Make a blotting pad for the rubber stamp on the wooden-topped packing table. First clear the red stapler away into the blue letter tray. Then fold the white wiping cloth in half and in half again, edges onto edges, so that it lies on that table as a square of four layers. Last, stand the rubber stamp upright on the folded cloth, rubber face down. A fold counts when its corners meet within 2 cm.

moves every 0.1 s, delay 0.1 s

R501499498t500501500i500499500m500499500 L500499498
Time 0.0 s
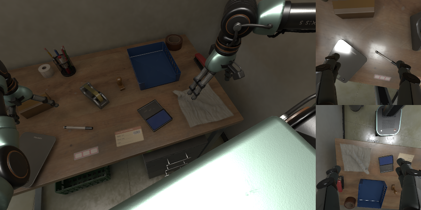C557 R547609341500600500412500453126t500425646i512574647m488574647e618536309 L379646338500600500588500547126t500575645i512426647m488426647e416594267

R499501501499502502500t500509500i500491500m500491500
R497504507498505506500t500512500i500488500m500488500
R494508517498509511500t500511499i500489499m500489499
R492513526496514515500t500508499i500490499m500490499e503514501
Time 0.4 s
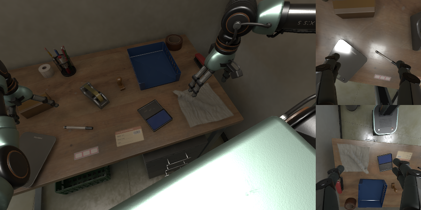C557 R545610344494600498410494457111t500435646i512563647m488563647e619538309 L379646338500600500588500547126t500575645i512426647m488426647e417594267

R493515533496517517500t500506500i500489500m500489500e501504501
R494516538497520519500t500506500i500488500m500488500e500506501
R496516541498521521500t500506500i500488500m500488500e503520497
R501515542499522521500t500507500i500488500m500488500e505533494
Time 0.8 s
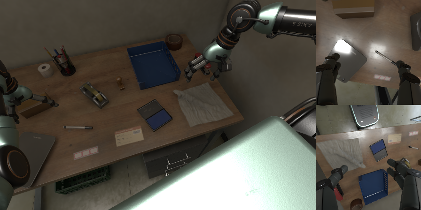C557 R542616357472596496407472478092t500443646i512552647m488552647e619544309 L379645337500600500588500547126t500575645i512426647m488426647e416594267

R503515540500522521500t500508500i500489500m500489500e504524495
R506513539502522521500t500509500i500495500m500495500e501515497
R508511538503521520500t500509500i500496500m500496500e502515494
R509509535504521520500t500509500e502523492
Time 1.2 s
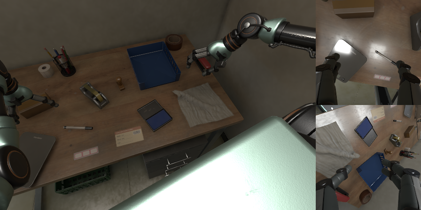C557 R542624377442581512420441510068t500453646i512539647m488539647e620554307 L379646337500600500588500547126t500575645i512426647m488426647e416594267

R510507533504522520500t500499500i500497500m500497500e502526491
R510504531505522521500t500507499i500491499m500491499e501529488
R510502528505522521500t500502500i500499500m500499500
R511500527505522520500t500510499i500496499m500496499
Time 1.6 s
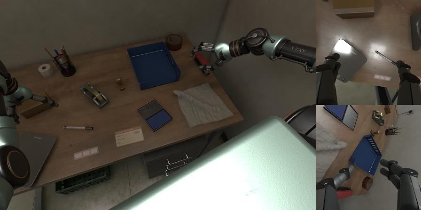C557 R546626393428559536447419527056t500460645i512533646m488533646e621564304 L379646337500600500588500547126t500575645i512426647m488426647e416594267

R512498525505522519500t500501500i500504500m500504500
R512497525505523519500
R511496524504523519500i500504501m500504501
R512493523504523519500
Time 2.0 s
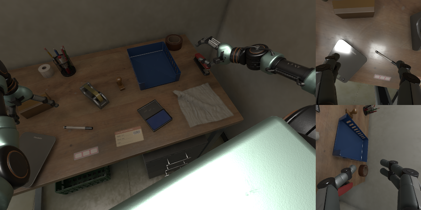C557 R551626405431536563483407534056t500463645i512536646m488536646e620576299 L379646338500600500588500547126t500575645i512426647m488426647e416594267

R513494523502524519500
R514497522499523518500
R514500522496524518500
R515503523493525518500
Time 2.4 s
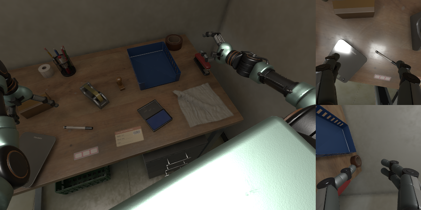C557 R557624417449519584519408533058t500462645i512537647m488537647e615589296 L379646338500600500588500547126t500575645i512426647m488426647e416594267

R514505523491523517500
R512506521490520515500
R510507519489518514500
R509508519485517515500
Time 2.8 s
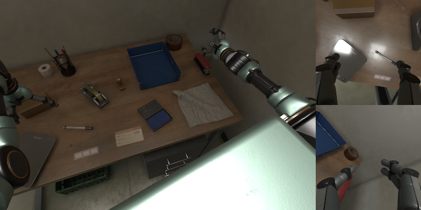C557 R563627427472522593551421534058t500462645i512537647m488537647e606599297 L379646338500600500588500547126t500575645i512426647m488426647e416594267

R508511520481516517500
R507511520479515518500
R508509519478514518500
R508505516477513518500
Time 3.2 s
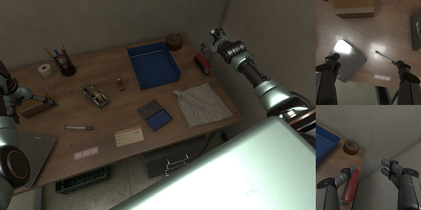C557 R567633436485543589576447538058t500462645i512537647m488537647e596603305 L379646338500600500588500547126t500575645i512426647m488426647e416594267

R509502512477512518500
R507498506477511518500
R505495502479509517500
R502494499484506514500
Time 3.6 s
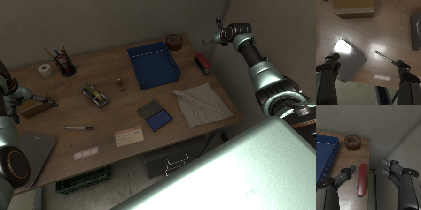C557 R571634441484566573591482536058t500462645i512537647m488537647e588598317 L379646337500600500588500547126t500575645i512426647m488426647e416594267

R500494497489504510500
R499495497493502506500
hold
hold
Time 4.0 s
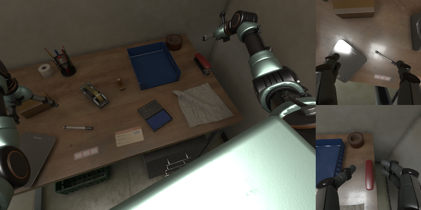C557 R571633441478574563594500533058t500462645i512537647m488537647e585593323 L379646337500600500588500547126t500575645i512426647m488426647e416594267

R500498498500500500500
hold
R500498498
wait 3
R499497496
hold
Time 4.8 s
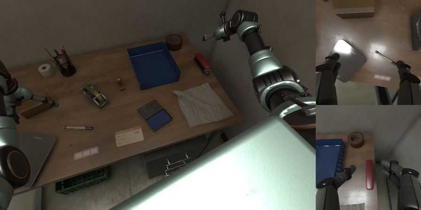C557 R571633441478574563594500533058t500462645i512537647m488537647e585592324 L379646337500600500588500547126t500575645i512426647m488426647e416594267

R500497497
hold
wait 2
R499500498
R499503498e497505502 L500498498e499502502
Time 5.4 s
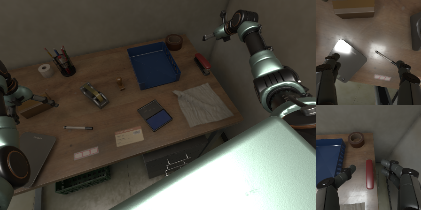C557 R571633440478574563594500533058t500462645i512537647m488537647e586592323 L379646337500600500588500547126t500575645i512426647m488426647e416594267

R500507498e497509502 Le499506502
R500511498e497513502 Le498509503
R500512498e497514502 Le498509503
R499515498e497517502 Le498511504
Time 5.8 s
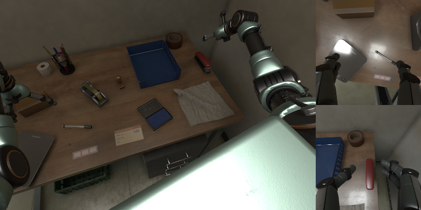C557 R571633440478574563594500533058t500462645i512537647m488537647e586592323 L379642337500600500588500547126t500575645i512426647m488426647e416593267

R500517498e497519502 Le498512504
R500518498e497520502 Le498513504
R500518498e497520502 Le497512505
R499519498e497521502 Le497513505
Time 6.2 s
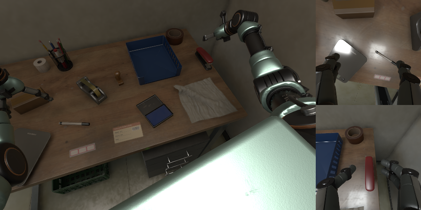C557 R571633440478574563594500533058t500462645i512537647m488537647e586591323 L379634337500600500588500547126t500575645i512426647m488426647e416591268

R499518498e497521502 Le497512505
R499517498e497519502 Le497510505
R500515498e497516502 Le498508504
R500512498e497513502 Le498506503
